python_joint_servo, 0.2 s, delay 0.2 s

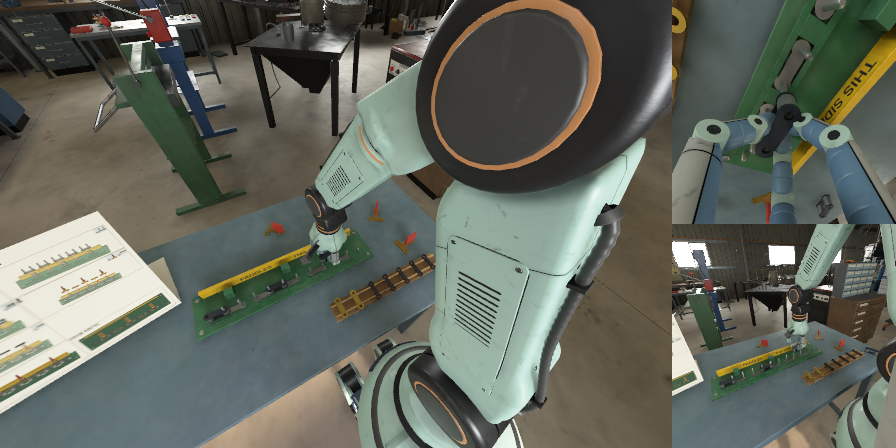R joints -6 7 132 -4 27 12, 349 38 75, 10 0 -100, 99 -3 10, 0, tips 0 -14 145, 5 1 146, -6 1 145. Torso joints 261. Base. Head -28 52. Camera 40 175 643, 54 -29 -79, -47 -88 0
arm.servo_j([-0.113, 0.125, 2.296, -0.069, 0.477, 0.203])
arm.gripper.move(0.000)
arm.move_thumb(0.000, -0.014, 0.145)
arm.move_index(0.005, 0.001, 0.146)
arm.move_middle(-0.006, 0.001, 0.145)
torso.move(0.261)
base.move(0.000, 0.000, 0.000)
head.move(-0.489, 0.907)

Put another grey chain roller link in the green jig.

arm.servo_j([-0.113, 0.142, 2.300, -0.070, 0.456, 0.198])
arm.gripper.move(0.007)
arm.move_thumb(0.000, -0.002, 0.139)
arm.move_index(-0.015, -0.009, 0.131)
arm.move_middle(0.013, -0.007, 0.132)
